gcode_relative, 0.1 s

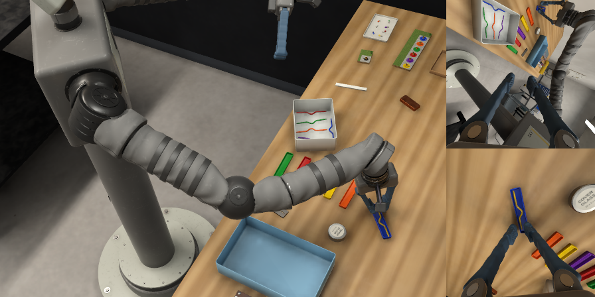R 668 -453 28, 17 0 -99, -98 12 -17, 16. L 547 -17 245, -34 -73 -59, -10 -60 79, 30. Camera 194 -1144 1307, 8 62 -78, 96 -26 -11

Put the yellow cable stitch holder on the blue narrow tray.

T1 G91 G1 X0.0 Y0.0 Z1.0 A0.0 B0.0 C0.0 S17.3
